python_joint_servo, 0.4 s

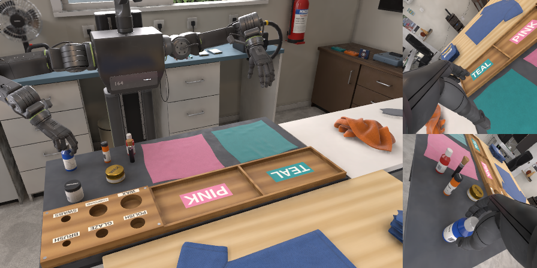R joints 114 96 -123 130 95 -49 -20, 377 -291 76, 0 0 -100, 64 77 0, 41, tips 13 13 105, 20 66 105, 5 65 105, -8 34 55, -17 33 50. L joints 7 96 14 119 87 -73 32, 446 381 247, 0 0 -100, -100 0 0, 81, tips 13 10 103, 18 -89 104, 3 -90 105, -11 -90 102, -24 -88 86. Torso joints 640. Base. Camera 1345 -188 618, -81 32 -49, 37 93 -1
right.servo_j([1.991, 1.668, -2.141, 2.270, 1.649, -0.863, -0.343])
right.gripper.move(0.041)
right.move_thumb(0.013, 0.013, 0.105)
right.move_index(0.020, 0.066, 0.105)
right.move_middle(0.005, 0.065, 0.105)
right.move_ring(-0.008, 0.034, 0.055)
right.move_little(-0.017, 0.033, 0.050)
left.servo_j([0.117, 1.681, 0.238, 2.073, 1.515, -1.268, 0.552])
left.gripper.move(0.081)
left.move_thumb(0.013, 0.010, 0.103)
left.move_index(0.018, -0.089, 0.104)
left.move_middle(0.003, -0.090, 0.105)
left.move_ring(-0.011, -0.090, 0.102)
left.move_little(-0.024, -0.088, 0.086)
torso.move(0.640)
base.move(0.000, 0.000, 0.000)

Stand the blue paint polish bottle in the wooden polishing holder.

right.servo_j([1.963, 1.661, -2.162, 2.265, 1.624, -0.820, -0.349])
right.gripper.move(0.026)
right.move_thumb(0.013, 0.018, 0.105)
right.move_index(0.020, 0.060, 0.105)
right.move_middle(0.005, 0.059, 0.105)
right.move_little(-0.018, 0.032, 0.050)
